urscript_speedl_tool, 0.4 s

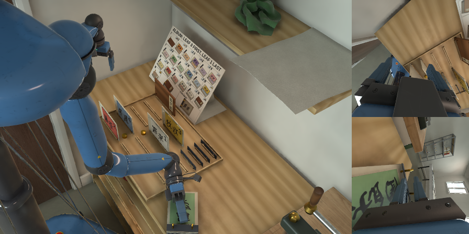R 39 1277 727, 23 33 -92, -1 -94 -35, 20. L -330 1110 1406, 0 100 0, 98 0 -21, 94. Base. Camera 2136, 1 72 70, 100 -1 0

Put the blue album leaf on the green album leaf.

speedl(in_tool([0.002, -0.032, -0.179, 0.57, -0.30, 0.51]), a=5) # right
rq_move(200) # right
speedl(in_tool([0.000, 0.000, 0.000, 0.00, 0.00, 0.00]), a=5) # left
rq_move(0) # left
set_base([0.000, 0.000, 0.000])
